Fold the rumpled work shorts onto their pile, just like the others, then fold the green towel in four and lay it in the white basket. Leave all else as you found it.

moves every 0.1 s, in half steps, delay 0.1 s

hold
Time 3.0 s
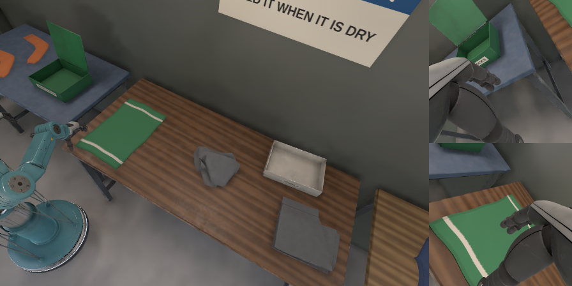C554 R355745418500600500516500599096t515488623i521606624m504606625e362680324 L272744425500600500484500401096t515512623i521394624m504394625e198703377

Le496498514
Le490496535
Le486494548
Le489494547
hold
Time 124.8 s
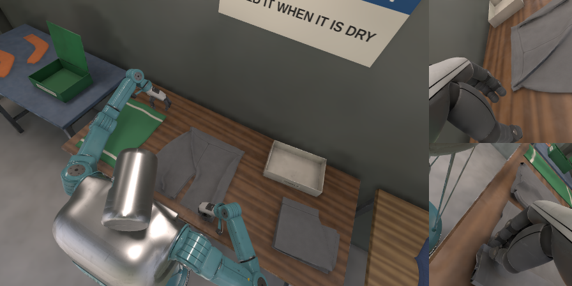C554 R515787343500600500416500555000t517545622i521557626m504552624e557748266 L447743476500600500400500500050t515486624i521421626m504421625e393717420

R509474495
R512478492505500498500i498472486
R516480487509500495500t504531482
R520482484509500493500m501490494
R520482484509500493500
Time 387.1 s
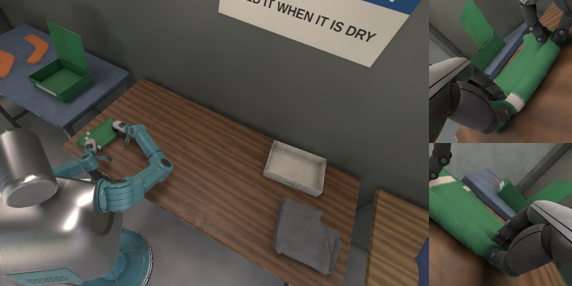C554 R382789464465591523425458551003t518542621i522559625m504560624e459751385 L359789434483591539537542417004t515457621i519438624m503438624e310764362

Rt502530484i498474488m500488495e503500499 Lm501512496
R500506500500500500500 Li503525489
Lt505473485
Rt503531483i499473487 Lt505472485m501512495
R501508503m500488495 L499504502i498525489
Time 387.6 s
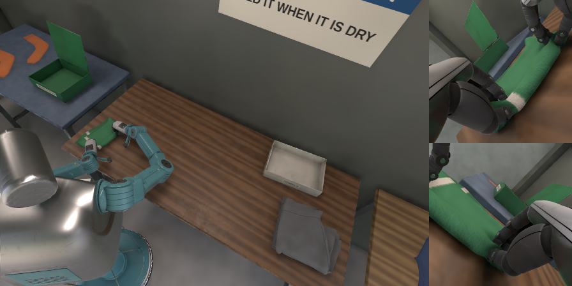C554 R382789465463589525426455550002t517542622i520559625m504559624e459751384 L358789434482589541536545418004t516458621i522439625m504439625e310764362

hold
hold
Rm501488494 Lm500512495
Lt504471484
hold
Li499526488
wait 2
R502496501 L497496501e496496509
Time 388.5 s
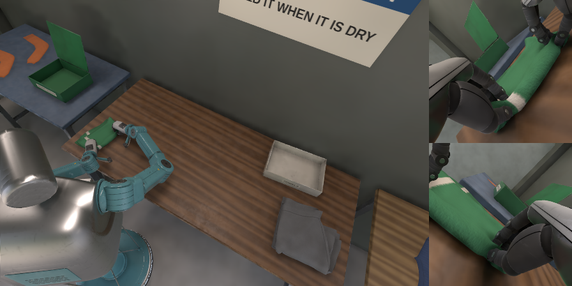C554 R382789465463589525426455550002t517542622i520559626m504559625e459751384 L359789435482589542536545418003t516457621i521439625m503439625e310764362

R502488501 L497486501498500499500
R499482502499500497500 L499478502m501513494
R497474501499500497500 L499474502498500499500
R497466503497500497500 L499468502496500498500
R496462505 L494462504t504470484
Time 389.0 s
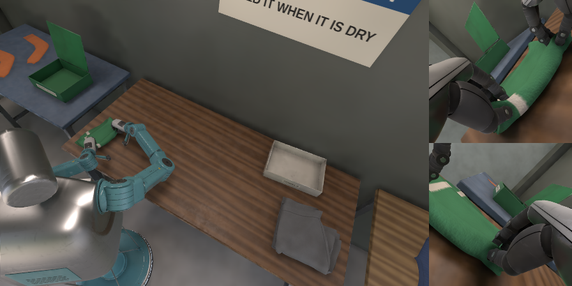C554 R382784465464590525425456550002t517542622i520559626m504558624e460750385 L358784435482590540536544418003t516458621i521440625m503440625e310763364

R494458504499500497500 L494458504496500498500
R494458504499500497500 L493458506
R494458504497500497500 L496458505496500498500
R494458504 L494458504e498482519
R493458506497500497500i499473487 L494458504496500498500i498527488
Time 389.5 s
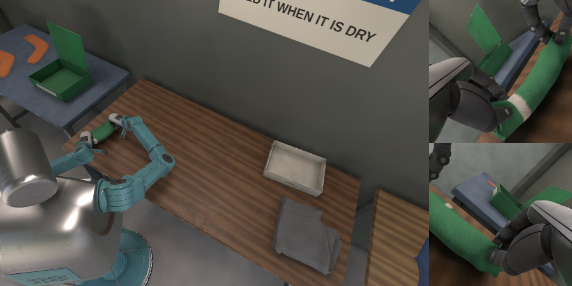C554 R380774466467591523424459551002t517541622i520559626m504558624e461745389 L357774436484591537537541416003t516457622i521439625m503440625e310760367

R493456506 L493456506
R494450504497500497500 L496450505496500498500
R495444502m501488495 L497444503m501513494
R497440503499500497500t503532482 L497440503496500498500t503469482
R497440503499500497500 L497442503496500498500
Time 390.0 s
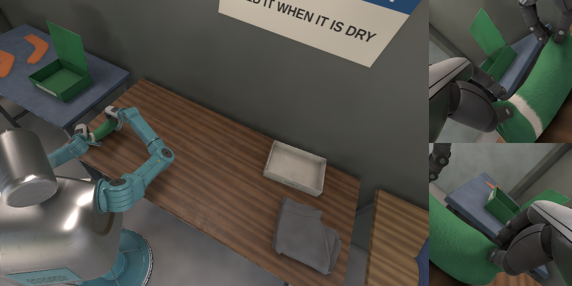C554 R379761467469593521423462552002t518541622i521558626m504558625e460740393 L355761437485592535537538415003t517458622i522440626m503440625e310756372

R496440505497500497500t503533482i498473487m500488494 L496440505496498498500
R494440504 L496440505
R495440502497500497500i498472487 L497438503496500500500e533490510
R495444502 L497444503e553506494
R497464501m501488494 L497466501498500499500t504468482e541510489
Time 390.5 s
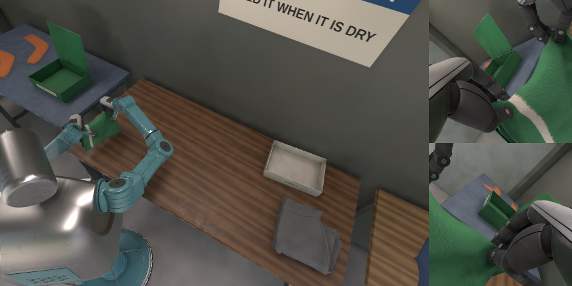C554 R378745468472594519422466552002t518541623i521558626m503557625e458732397 L354745437486594532538535414003t517458622i522440626m503441625e315750377

Rt503534481i498472486
Li497527487
hold
hold
hold
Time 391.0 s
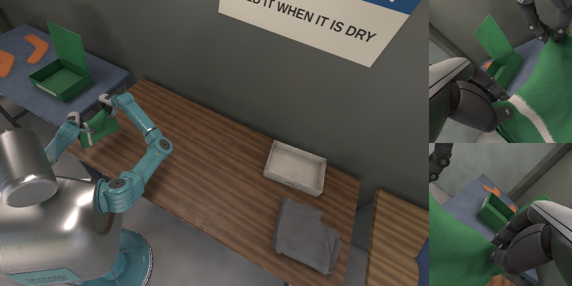C554 R377742468472594519422466552001t518541623i521558626m503557625e458730399 L354742438486594531538534414003t516458622i522440626m503441625e320752375

hold
hold
hold
hold
hold
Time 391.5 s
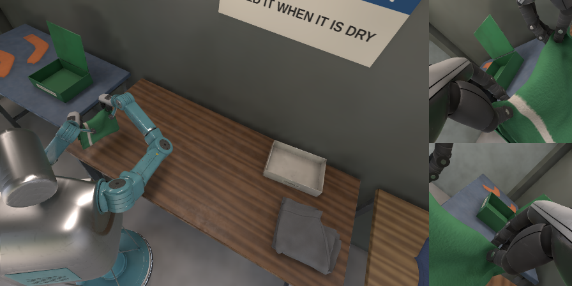C554 R378742468472594519422466552001t518541623i521558626m503557625e458730399 L354742438486594531538534414003t516458622i522440626m503441625e320752375

hold
hold
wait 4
R500496500502506501500 L497496503502504501500
R503492499504510502500 L491492507504508500500e475496507
R503490499506512502500e513500495 L487490510506510501500e464492508
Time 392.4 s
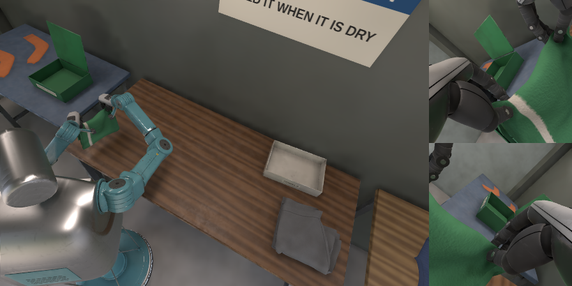C554 R378742468472594520423465554001t518541623i521558626m503557625e458730399 L354742438486594532537535414003t516458622i522440626m503441625e320752375

R501490498507514505500e514500493 L486490512506512501500e461492505
R502486496507518505500 L486488513506514501500e465498500
R502488494507518505500 L483486514508516501500e466502498
R502486496508520506500 L480486516511516500500e465502496
R500484496508520506500 L480486517511516500500
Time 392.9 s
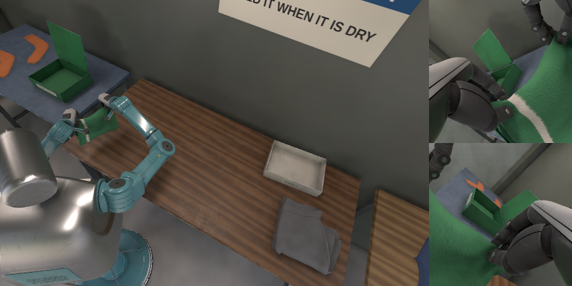C554 R378739467472591529432460561002t517541623i521558626m503557625e461731397 L350739441490591539527541413002t517458622i521440626m503441625e310750376

R501484494508522506500 L481484518511518500500m502513494
R501484494508524506500 L481482520511520500500
R499484493510524507500m501487494 L480482522511520500500e451492497
R497482492510524507500 L480484522511518500500e450490496
R497482492510522507500 L482484523513518501500
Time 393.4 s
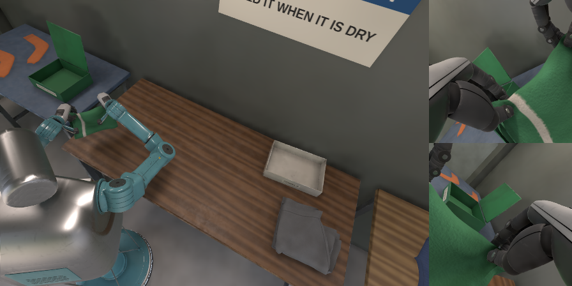C554 R378735466474587542448451570002t516541623i521558626m503557625e460735395 L346734447496587549512549414002t518457622i521439626m504441625e300750375

R497484492508522506500 L484482523513520501500
R497484492508522506500t504535481 L484484522510520502500
R497484492508522506500 L484484522510518502500
R497484492509522504500 L485486520511516500500
R495486491509520504500i498471486 L488486519511516500500
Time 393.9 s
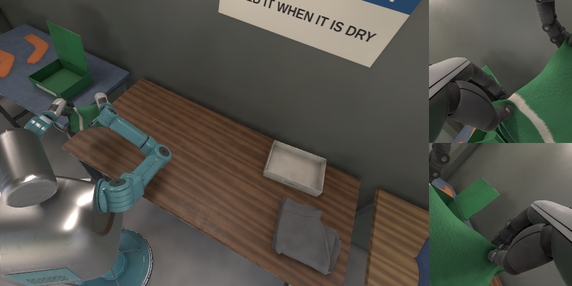C554 R378730465478582553466443575001t515541623i521558626m502558626e456739395 L341730453504582557497557418002t518457622i521439626m504441625e290748373

R494490493507518503500 L488488517509514499500
R493490495507516505500i498471485 L490488518508512501500
R493490495505514504500t505535480i498471485m503486493 L492490514506512501500
R496492494506512502500 L493492512506510501500
L495494507
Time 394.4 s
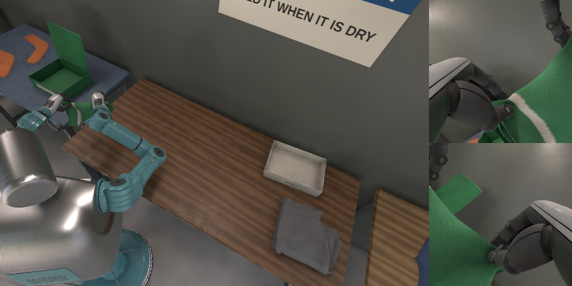C554 R377727463484578561480437575001t515541623i521557626m503558626e449742395 L339727458511578562487563423002t519457622i521439626m504441625e284747371

Rm500485492
Li498529486
hold
R500498500
hold
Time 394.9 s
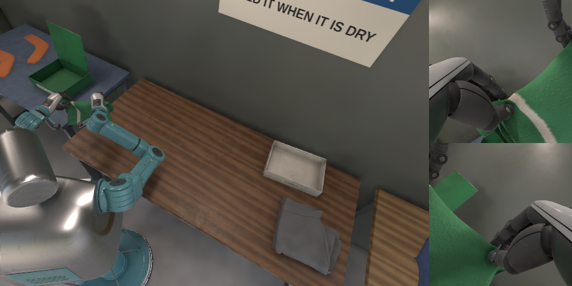C554 R377726463486577563482436575001t515541623i521557626m504558626e448743395 L338726458512577563485564425001t519456622i521439626m504441625e283746371

hold
R500500500
hold
B500499499
B498493495
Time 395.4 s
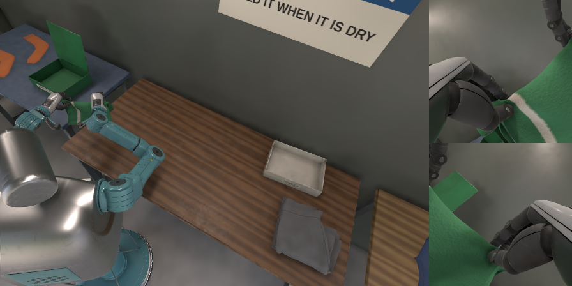C554 R377726463486577563482436574001t515541623i521557626m503558626e448743395 L338726458512577563485564425001t519456622i521439626m504441625e283746371

B495484488
B492475482
B489466476
B487459471
B485452466
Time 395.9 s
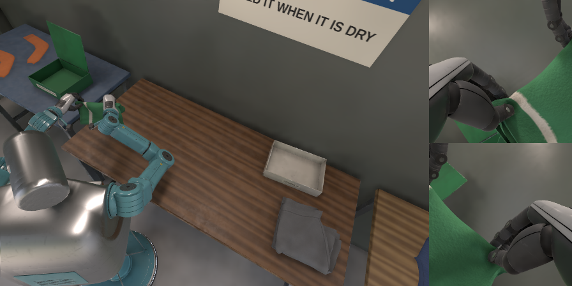C554 R395726461489577563486436575001t515541623i521557626m503558626e463743389 L357726458516577562482564426001t519456622i521439626m504441625e297746374

B482447462
B480442459
B479439457
B479437455
B478436454
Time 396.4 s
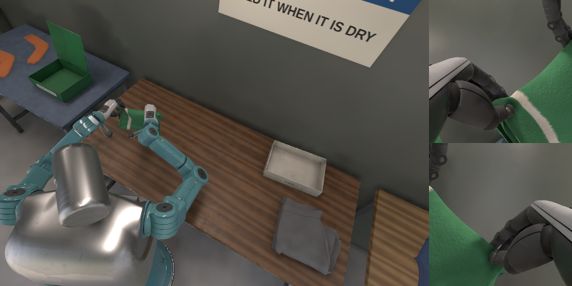C554 R448726449498577564497436577001t515541623i521557626m503558626e505743367 L410726452524577559471564429001t520456622i521439626m504442625e338746377

B478436454
B478437455
B479440456
B481444459
B483449463
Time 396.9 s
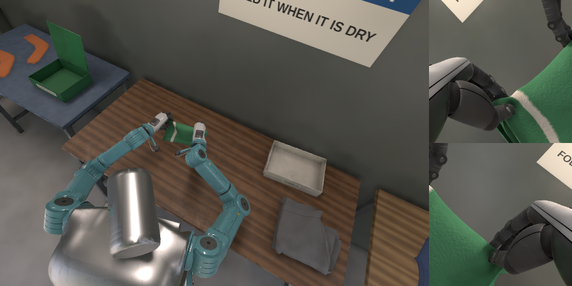C554 R513726422510577564512436576001t514541623i521557626m503558626e556743328 L476726432535577554458564436001t520456622i521439626m504442625e395746372

B485454468
B487461473
B490469478
B493477483
B496486489
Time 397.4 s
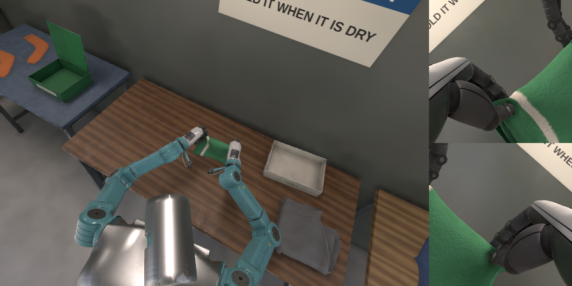C554 R545726402517576562520436574001t514541623i521557626m503559626e575743308 L509726416540577550452564441001t520456622i521439626m504442625e418746366

B499494496
B501494500
B502487501
B502476500
B503466500
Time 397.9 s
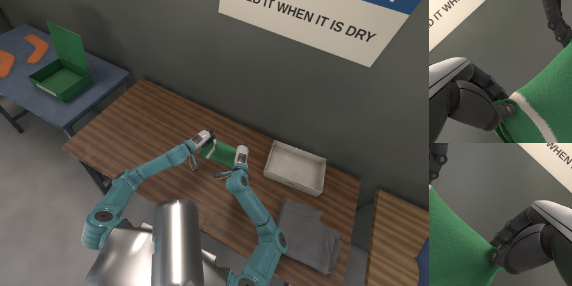C554 R553726398518577562521436574001t514541623i521557626m503559626e584743303 L517726413542577549451564441001t520456622i521439626m504442625e428746363

B505457500
B506450500
B506444500
B506439501
B507436501
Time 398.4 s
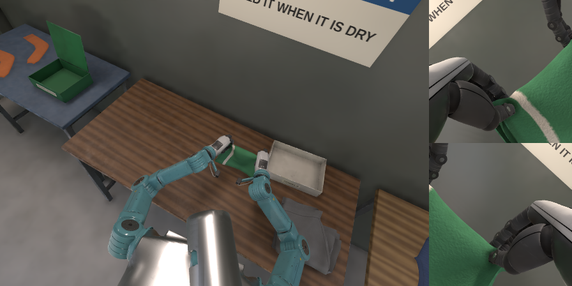C554 R575726392518577562521436574001t514541623i521557626m503559626e604743297 L540726406541577549451564441001t521456622i521439626m504442625e449746357

B508434500
B508433500
B507434500
B507436501
B507440501
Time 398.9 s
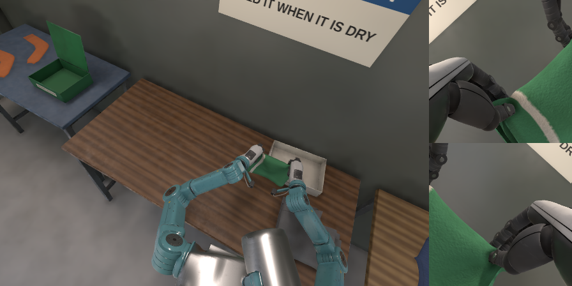C554 R611726381518577562521436574001t514541623i521557626m503559626e640743287 L575726396541577549451564441001t521456622i521439626m504442625e484746347

B506445500
B505451500
B504459500
B504468500
B503477500
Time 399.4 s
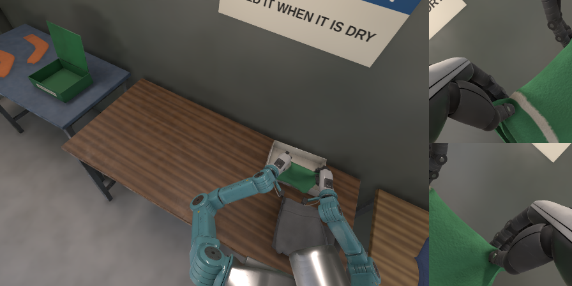C554 R639726373518577562521436574001t514541623i521557626m503559626e668743279 L603726388541577549451564441001t520456622i521439626m504442625e512746338

B502486500
hold
hold
hold
hold
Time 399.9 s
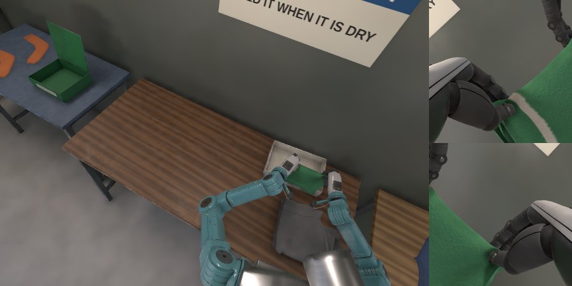C554 R645726371518577562521436574001t514541623i521557626m503559626e674743277 L609726386541577549451564441001t520456622i521439626m504442625e518746337

hold
hold
hold
hold
hold
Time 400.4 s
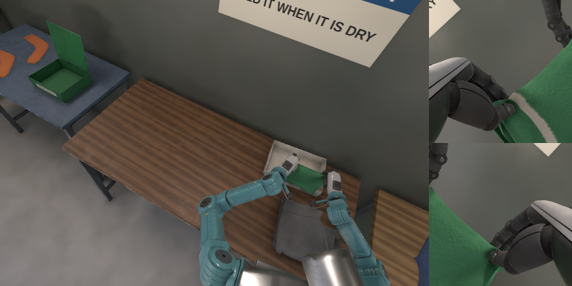C554 R645726371518577562521436574001t514541623i521557626m503559626e674743277 L609726386541577549451564441001t520456622i521439626m504442625e518746337

hold
hold
hold
hold
B502501500
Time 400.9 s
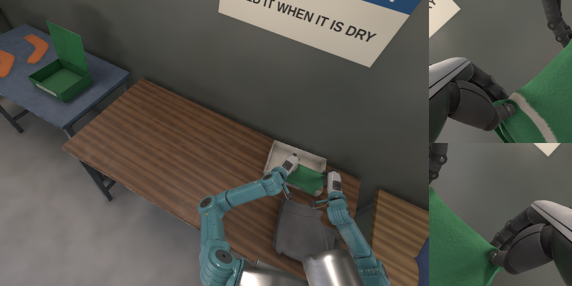C554 R645726371518577562521436574001t514541623i521557626m503559626e674743277 L609726386541577549451564441001t520456622i521439626m504442625e518746337

B511501500
B523500500
B528500500
B521500500
hold
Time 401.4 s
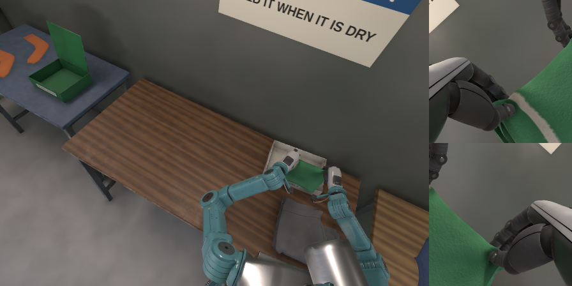C554 R648726379518577562521436574001t514541623i521557626m503559626e677743285 L612726394541577549451564441001t520456622i521439626m504442625e521746344

hold
hold
hold
hold
hold
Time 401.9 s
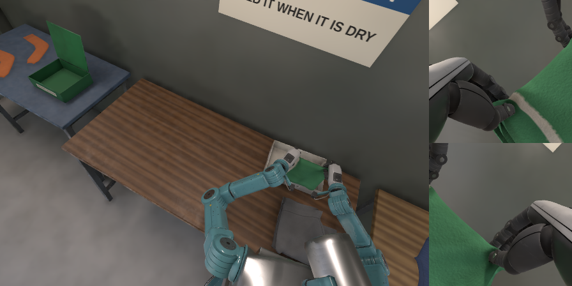C554 R648726381518577562521436574001t514541623i521557626m503559626e678743286 L613726395541577549451564441001t520456622i521439626m504442625e522746346

hold
hold
hold
R509502519503500499500 L509504519503500499500
R520504541504498500500 L518506540503500497500
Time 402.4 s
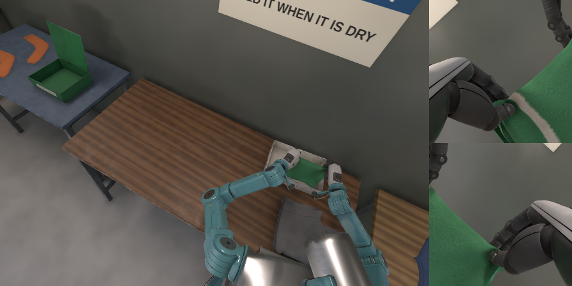C554 R648726381518577562521436574001t514541623i521557626m503559626e678743286 L613726395541577549451564441001t520456622i521439626m504442625e522746346

R526504552504498500500 L524508551504500495500
R525504550507498499500 L524508551504500495500
R523504549507498499500 L523508549506500496500
R525504550507498499500 L523508549506500496500
R525504550507498499500 L525508550504500495500
